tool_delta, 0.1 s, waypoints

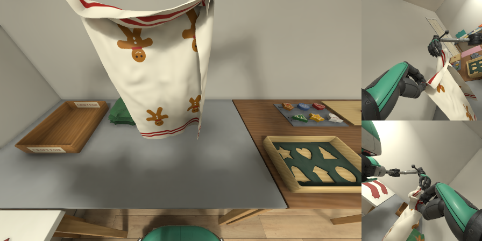R 51 -16 301, -62 78 -10, -77 -63 -15, 0, tips 17 43 121, 21 59 125, 4 58 124, -13 54 122, -28 56 109. L -185 -14 297, 54 79 29, -68 62 -39, 0, tips 16 -46 121, 20 -57 125, 5 -55 124, -13 -52 122, -28 -54 109. Base. Head 0 36. Camera 481, 0 70 71, 100 0 0

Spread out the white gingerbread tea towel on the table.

R501500500500498502500t501509496i500490497m500498498r500500500l500501500 L501500500500499499501t502485493i500514495m500503499r500500500l500500500 B501500500 E499500
